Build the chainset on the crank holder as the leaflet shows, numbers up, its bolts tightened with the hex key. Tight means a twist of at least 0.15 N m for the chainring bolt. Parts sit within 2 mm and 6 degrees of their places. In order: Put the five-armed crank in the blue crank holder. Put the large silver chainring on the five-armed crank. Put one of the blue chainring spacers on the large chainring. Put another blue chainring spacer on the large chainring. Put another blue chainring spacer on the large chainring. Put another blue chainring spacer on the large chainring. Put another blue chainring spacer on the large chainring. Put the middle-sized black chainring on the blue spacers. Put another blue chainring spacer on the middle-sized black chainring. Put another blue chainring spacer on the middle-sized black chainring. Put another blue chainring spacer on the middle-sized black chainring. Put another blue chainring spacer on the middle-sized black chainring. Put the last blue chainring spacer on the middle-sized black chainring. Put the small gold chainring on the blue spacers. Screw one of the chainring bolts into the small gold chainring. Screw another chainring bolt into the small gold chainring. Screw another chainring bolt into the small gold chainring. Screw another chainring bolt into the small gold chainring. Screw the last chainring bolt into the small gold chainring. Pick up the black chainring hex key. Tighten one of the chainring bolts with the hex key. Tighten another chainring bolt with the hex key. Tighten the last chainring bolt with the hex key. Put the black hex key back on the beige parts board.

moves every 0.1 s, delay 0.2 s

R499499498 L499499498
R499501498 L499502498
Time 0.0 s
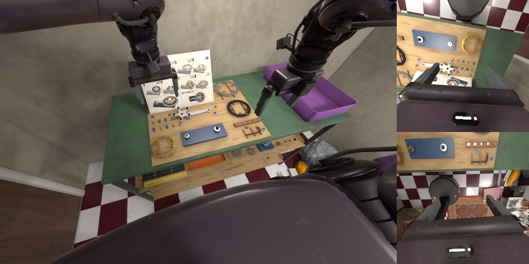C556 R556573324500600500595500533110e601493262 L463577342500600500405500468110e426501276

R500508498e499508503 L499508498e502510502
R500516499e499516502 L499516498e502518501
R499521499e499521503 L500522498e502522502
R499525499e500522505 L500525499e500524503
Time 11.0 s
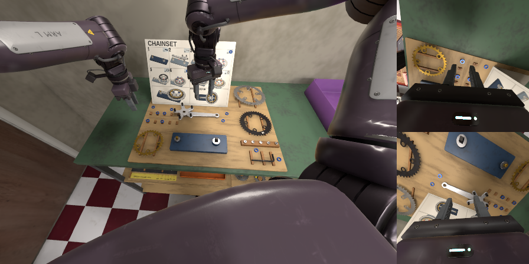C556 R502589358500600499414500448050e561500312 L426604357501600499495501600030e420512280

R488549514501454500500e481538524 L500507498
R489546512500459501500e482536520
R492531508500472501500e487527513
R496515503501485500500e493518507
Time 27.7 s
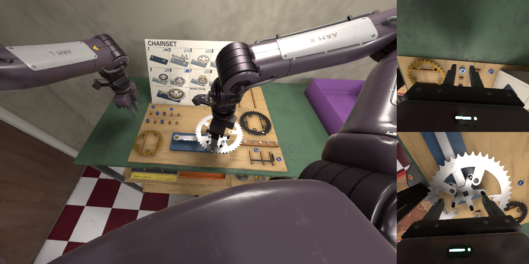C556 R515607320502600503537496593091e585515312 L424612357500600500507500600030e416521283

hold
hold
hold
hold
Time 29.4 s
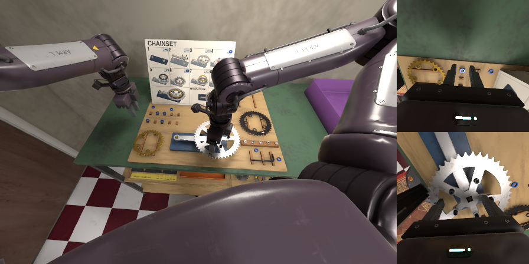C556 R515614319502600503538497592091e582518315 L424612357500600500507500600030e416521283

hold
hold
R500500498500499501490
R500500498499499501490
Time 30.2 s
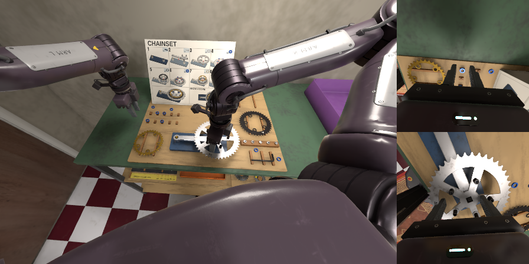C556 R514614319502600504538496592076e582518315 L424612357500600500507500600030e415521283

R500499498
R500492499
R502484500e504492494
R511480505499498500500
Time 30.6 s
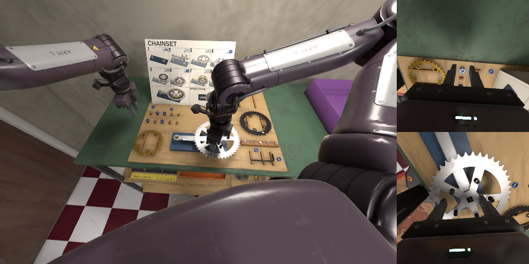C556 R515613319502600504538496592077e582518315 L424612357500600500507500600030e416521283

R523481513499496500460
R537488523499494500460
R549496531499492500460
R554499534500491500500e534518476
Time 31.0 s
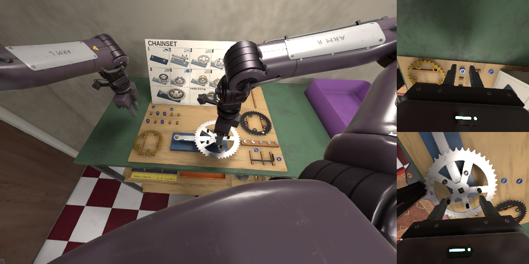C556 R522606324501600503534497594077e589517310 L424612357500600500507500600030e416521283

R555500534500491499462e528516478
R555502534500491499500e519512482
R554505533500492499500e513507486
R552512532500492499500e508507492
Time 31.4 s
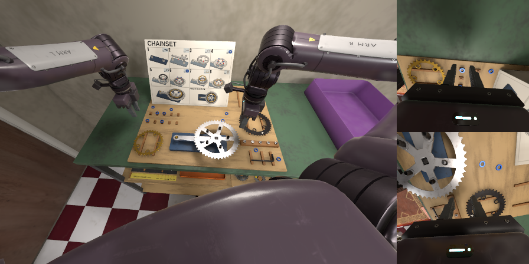C556 R545606339500600501521499598037e605526299 L424612357500600500507500600030e415521283

R548518530500492499500e504510498
R534513521500495499500e501509502
R519504511500497499500
R507499504
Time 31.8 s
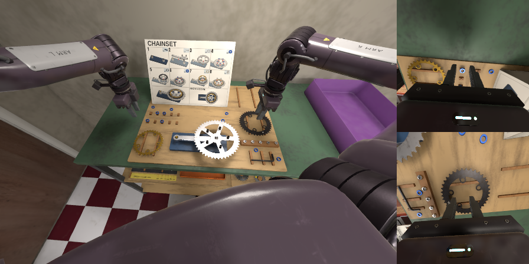C556 R567612352499600499509501600031e610531294 L424612357500600500507500600030e415521283

hold
hold
hold
hold
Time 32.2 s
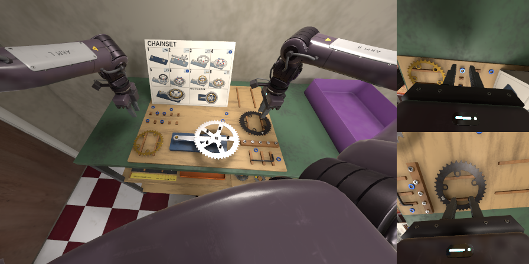C556 R570613355500600499507501600031e610532294 L424613357500600500507500600030e415521283

hold
R500499499
R500499501
hold
hold
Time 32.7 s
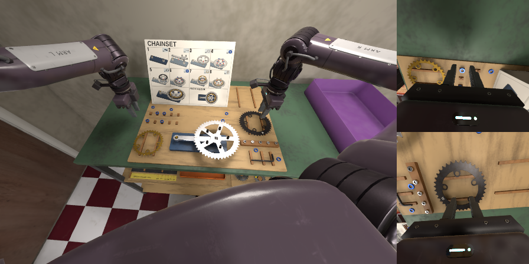C556 R570613355500600499507501600031e610532294 L424613357500600500507500600030e415521283

hold
R499499498 L499499498
R498499499 L498499497 B500500499
R496499500 L496500496 B500500497
R494499501501499500500 L494500495500499500500 B500500494
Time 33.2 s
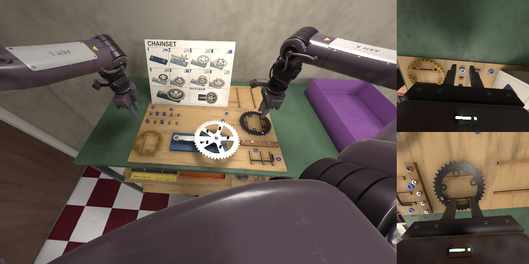C556 R570613355500600500507500600031e610532294 L424613357500600500507500600030e415521283

R492499502501498500500 L492499494500498500500 B500500492
R491499503500498500500 L490499493500498500500 B500500491
R489498504500498500500 L489499492500498500500 B500500489
R487498505500497500500 L487499491500497500500 B500500487
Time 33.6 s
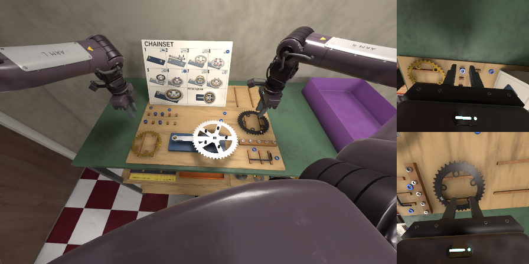C556 R567613357500600500505500600031e607530297 L420613355500600500505500600030e412520281

R485499505500497500500 L485499489500497500500 B500500485
R483499505500497500500 L484500488500497500500 B500500484
R482499506500496500500 L484500487500496500500 B500500482
R481499507500496500500 L482499486500496500500 B500500481
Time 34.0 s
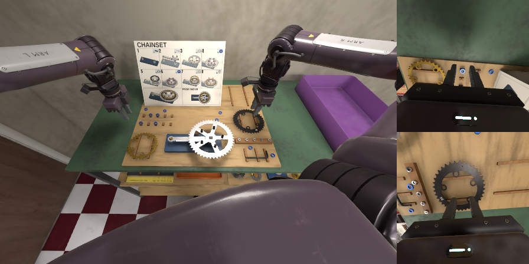C556 R562613359500600500501500600031e604527301 L415613352500600500501500600030e408519278

R480499506501496500500 L481499486500496500500 B500500480
R478499506501496500500 L481499485500496500500 B500500479
R478499506500496500500 L481499484500496500500 B500500478
R477498506500495501500 L480500483500495500500 B500500477
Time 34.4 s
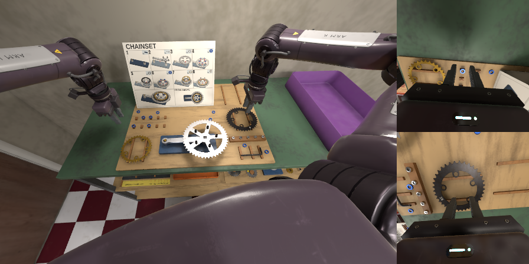C556 R552613363500600500494500600031e596524307 L406612346500600500494500600030e400518273

R476499506500495501500e478492513 L480500482500495500500 B500500477
R476499505500496500500 L480499482500495500500 B500500477
R476498505501496500500 L480499481500495499500 B500500477
R476499505500495500500 L481500481500496500500 B500500477
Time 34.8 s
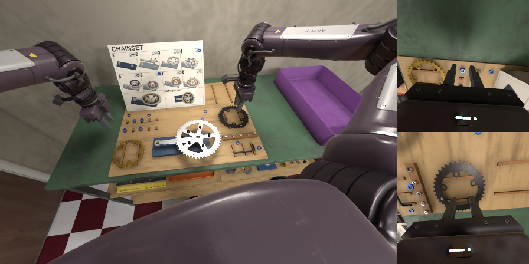C556 R543613366500600500487500599031e589521312 L399612339500600500487500599030e394518267

R476499504500495500500 L482500481500496500500e491498489 B500500477
R477499504501496500500 L483499482500496500500 B500500478
R478499503500496500500 L484499482500496500500 B500500479
R479499502500496500500 L485499482500496500500 B500500479
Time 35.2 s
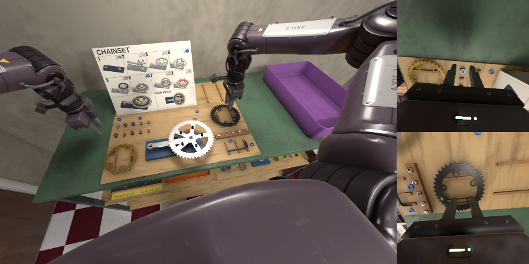C556 R532613369500600500480500598031e581520317 L390613332500600500481500598030e388517260

R480499502500496500500 L485499483500496500500 B500500480
R481500502500496500500 L487499484500496500500 B500500482
R482499502501497501500 L488500485500496500500 B500500483
R484499500501497501500 L489500486500497500500 B500500484
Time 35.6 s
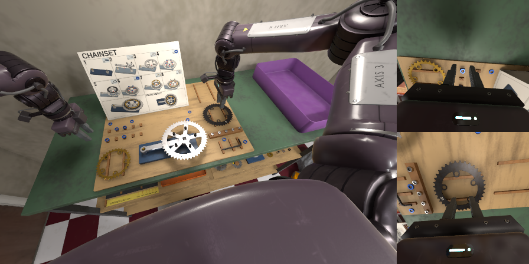C556 R522613371500600499474501596031e572519320 L383612324500600500474500597030e382517252

R487499500500497500500 L491499487500497500500 B500500486
R488499500500498500500 L493499489 B500500489
R490499500500498500500 L494499491500498500500 B500500490
R492500500500498500500 L495499492 B500500492
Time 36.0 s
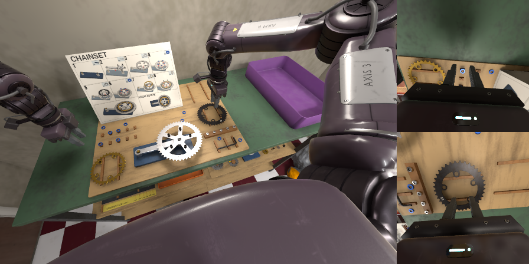C556 R515612372500600500470500595031e567519322 L379613319500600500470500595030e379518247

R495500500 L497499493500499500500 B500500494
R497499499 L498499495 B500500496
R499499499
hold
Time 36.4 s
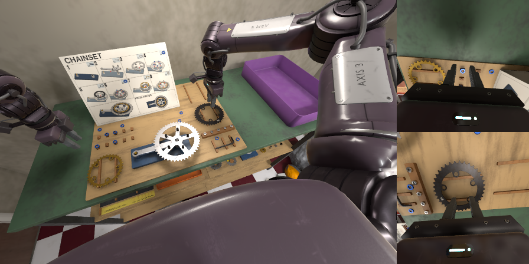C556 R512613372500600500468500595031e565520323 L377613316500600500468500595030e378518244

hold
hold
L506499501
L513500503e501506508
L527505508e503509515
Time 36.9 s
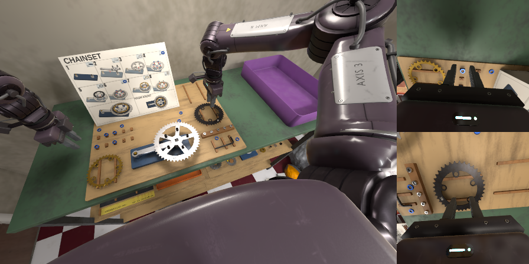C556 R512613372500600500468500595031e565520323 L377612316500600500468500595030e378518244

L541511513
L548515517
L547517516
L533511510
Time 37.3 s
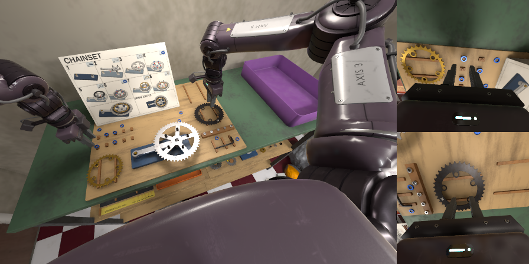C556 R512612372500600500468500595031e565520323 L391616321500600500468500595030e380520250

L517503504500500500500
L506500501
hold
hold
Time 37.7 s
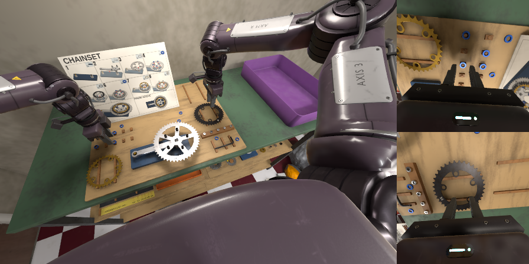C556 R512613372500600500468500595031e564520322 L403620325500600500468500595030e384523258

hold
hold
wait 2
L501498499
hold
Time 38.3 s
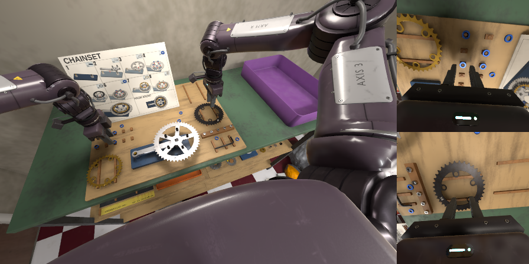C556 R512613372500600500468500595031e565520322 L403620325500600500468500595030e384523258

hold
hold
L500507499
L501514499
L501515499e500513507
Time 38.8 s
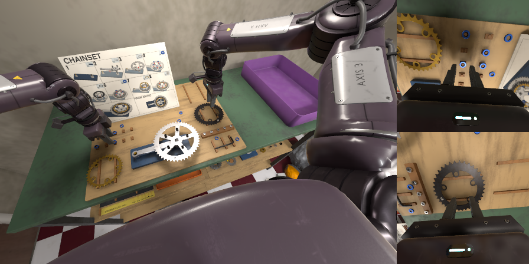C556 R512613372500600500468500595031e565520322 L403620325500600500468500595030e384523258

L501511500e499513505
L500505499
L500501498
hold
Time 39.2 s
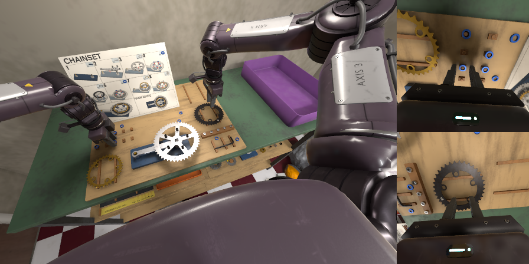C556 R512613372500600500468500595031e565520322 L403626326500600500468500595030e383527260

L501499499500500500470
hold
hold
hold
hold
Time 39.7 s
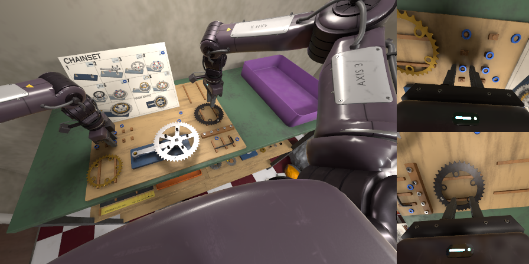C556 R512613372500600500468500595031e565520323 L403626326500600500468500595030e383527260

hold
hold
hold
hold
hold
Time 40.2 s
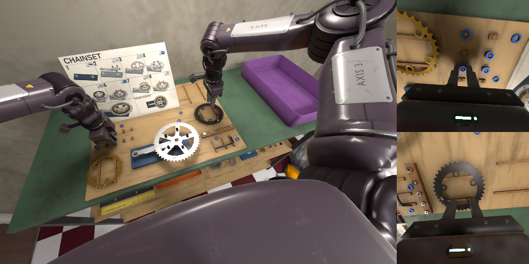C556 R512613372500600500468500595031e565520323 L403626326500600500468500595018e383527260

L500494499
L501485499500500500500
L505467499500505500500
L513452498500513500500
L525458497500527501500
L536469499500540500500e517477508
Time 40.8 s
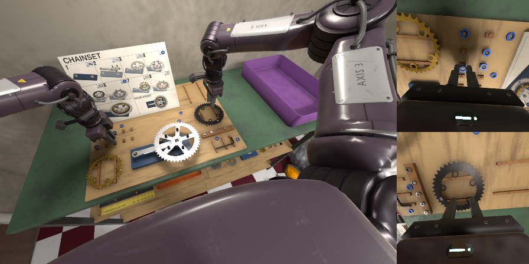C556 R512613372500600500468500595031e565519322 L404620325501600500472500596017e383524257

L541484499499547500500
L542495499500549500500
L543499498500550500500
L543499497500550500500e523489516
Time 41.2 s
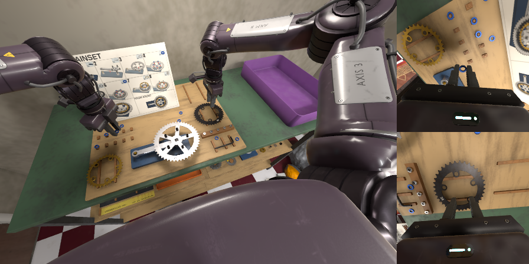C556 R512613372500600500468500595031e564520323 L418606325500600500527500596017e389514260

L544499498500550499500e525488516
L543499498500550499500e526490516
L543499498500550499500e527491515
L543500498500550499500e529492515
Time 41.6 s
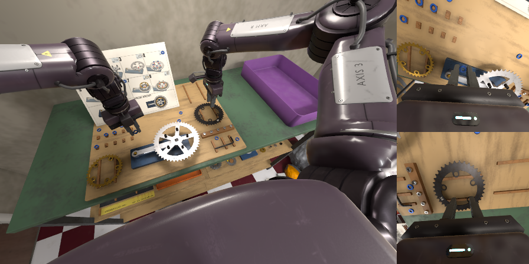C556 R512612372500600500468500595031e564520323 L437606325500600500587501549017e398509266

L540504498500547500500e529494514
L535506498500541500500e527497513
L524505499500528499500e519499509
L512502499501515499500
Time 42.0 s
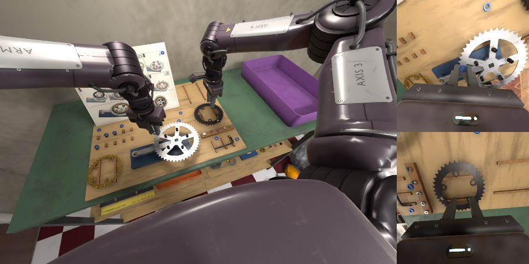C556 R512613372500600500468500595031e564520322 L456606324499600500597500475017e411505272

L503501498501506499500
hold
L499500499500500500500
hold
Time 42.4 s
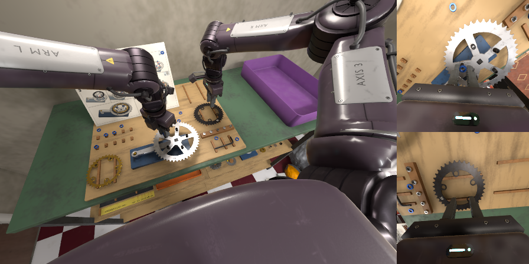C556 R512613372500600500468500595031e564520322 L463608324500600500586500449017e416504274

hold
L500500499
L499502499
L499504499
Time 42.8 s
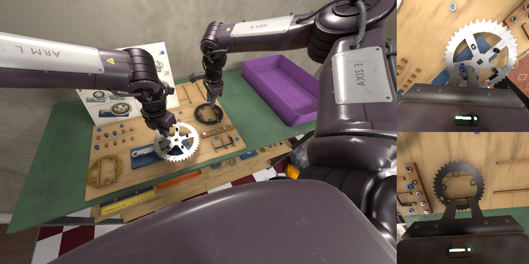C556 R512613372500600500468500595031e564520322 L463608324500600500586500448017e416504274

L499504499
L500504499
L500504498
L500504499
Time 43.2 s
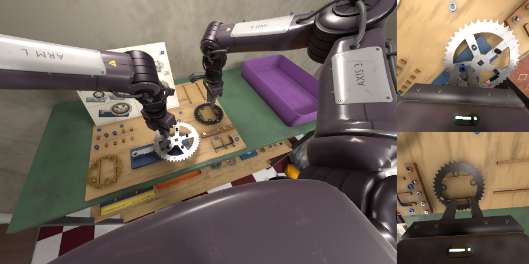C556 R512613372500600500468500595031e564520322 L463610325500600500586500449017e416505275

L500504499
L500504499
L500504498
hold
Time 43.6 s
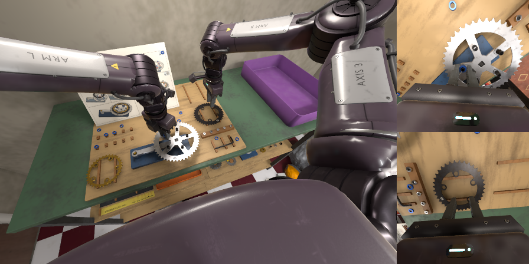C556 R512613372500600500468500595031e564520322 L463612325500600500586500449017e416506276

L499500499
hold
hold
hold
hold
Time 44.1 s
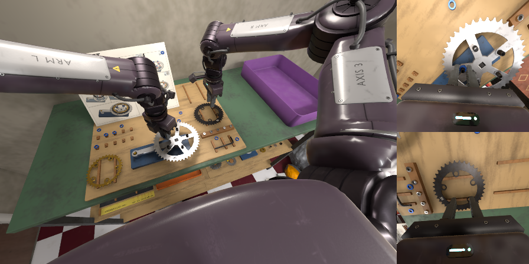C556 R512613372500600500468500595031e564520322 L463613324500600500586500449017e416507276

hold
L499499498
hold
hold
hold
L499500499500500500510
L499500499500500500509
hold
L500499498
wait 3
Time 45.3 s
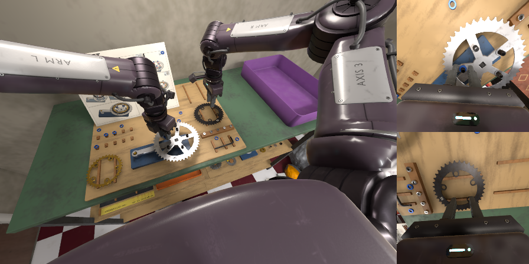C556 R512613372500600500468500595031e564520322 L463613324500600500586500449026e416507276

hold
L499495499
L499488499
L498483499500498500500
L495483500500495500500
